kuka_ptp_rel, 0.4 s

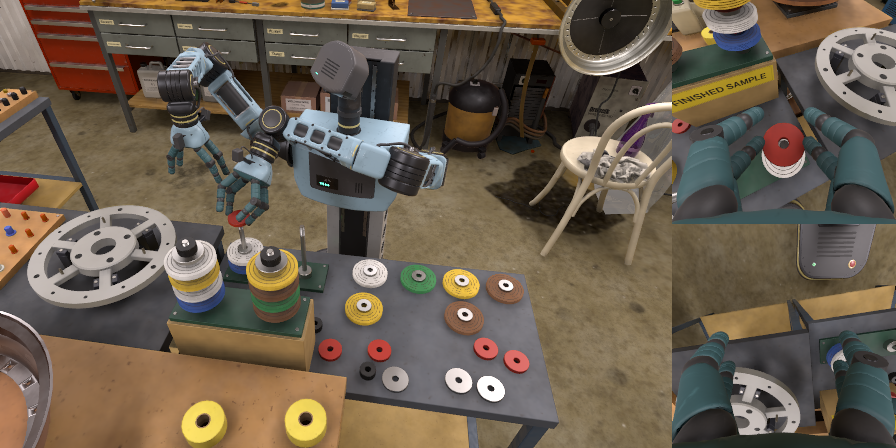R joints 13 137 16 108 -36 99 114, 329 -316 984, 0 0 -100, 0 100 0, 112, tips 19 -66 131, 19 66 131, -19 66 131, -19 -66 131. L joints 120 -3 -79 90 -109 89 -10, 449 -153 982, 74 -20 -64, -26 -96 0, 41, tips 19 28 131, 19 -29 131, -19 -29 131, -19 29 131. Torso joints 440. Base. Camera 1088 273 1610, -71 -21 -67, -29 96 1

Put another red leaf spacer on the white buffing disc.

L: PTP_REL {A1 -2.66, A2 0.52, A3 -3.23, A4 4.16, A5 -2.79, A6 -1.64, A7 4.09}
L: GRIP(41.2)
L: SET_middle({middle_x 0.0, middle_y 1.0, middle_z -1.0})
